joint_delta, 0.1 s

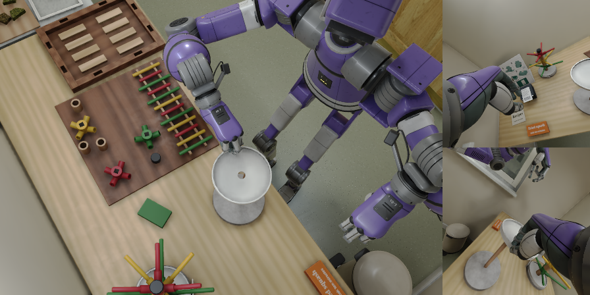R joints 86 36 -41 111 93 -75 -15, 452 -9 280, 6 29 -96, 17 94 29, 0, tips 17 41 123, 20 54 125, 8 51 124, -10 43 56. L joints 119 59 -40 101 79 -115 33, 451 318 449, 0 0 -100, -100 0 0, 14, tips 15 -32 124, 23 -61 125, 6 -61 125, -10 -40 66. Torso joints 459. Base. Camera 817 237 1266, -32 -25 -92, -72 69 6

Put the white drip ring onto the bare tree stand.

R493505501513498504506500t502526488i499482492m496488493r500500500 L500500500500500500500501t500500500i500500500m500500500r500500500 B500500500
